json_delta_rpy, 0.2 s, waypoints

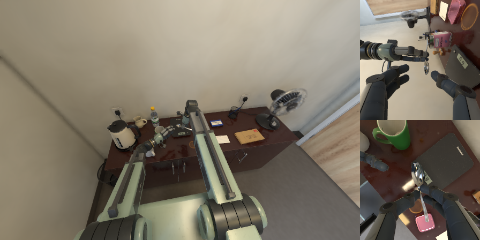R 624 -139 156, 13 15 -98, 82 -57 2, 1, tips 0 -8 145, 12 8 147, -12 13 145. L 590 -44 172, 50 -86 0, 15 8 -99, 43, tips 0 31 145, 12 -30 147, -12 -29 147. Camera 39 -13 870, 68 -11 -73, -16 -99 0

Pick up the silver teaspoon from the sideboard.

{"right": {"position": {"x": 13.0, "y": -17.1, "z": 15.2}, "rotation": {"roll": 1.0, "pitch": 0.3, "yaw": -18.5}, "grip": 0.00, "thumb": {"thumb_x": 0.0, "thumb_y": 6.8, "thumb_z": -3.1}, "index": {"index_x": 0.0, "index_y": -6.6, "index_z": -2.6}, "middle": {"middle_x": 0.0, "middle_y": -5.1, "middle_z": -1.4}}, "left": {"position": {"x": -12.9, "y": -63.8, "z": -10.7}, "rotation": {"roll": 0.1, "pitch": 0.0, "yaw": -0.1}, "grip": 0.35, "thumb": {"thumb_x": 0.0, "thumb_y": -0.2, "thumb_z": -0.1}, "index": {"index_x": 0.0, "index_y": -0.4, "index_z": 0.1}, "middle": {"middle_x": 0.0, "middle_y": -0.4, "middle_z": 0.1}}}
